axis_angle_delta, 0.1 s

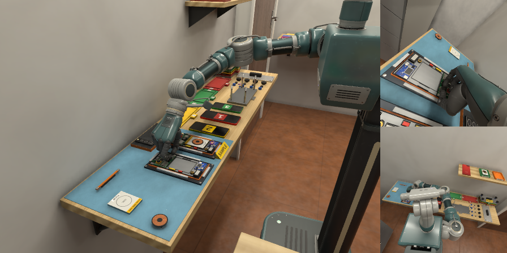R 516 306 816, 1 1 -100, 14 99 1, 3, tips 18 34 106, 18 58 108, 6 45 63, -10 42 56, -22 42 51. Base. Camera 203 965 1325, 31 -82 -48, -94 -35 0

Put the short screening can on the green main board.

position: 0.0 -0.1 -0.2; rotation: -1.00 0.07 0.04 0.2; gripper: 0.0; thumb: 0.0 0.6 -0.3; index: 0.0 -0.4 -0.1; middle: 0.0 0.0 0.0; ring: 0.0 0.0 0.0; little: 0.0 0.0 0.0
base: 0.0 0.0 0.0
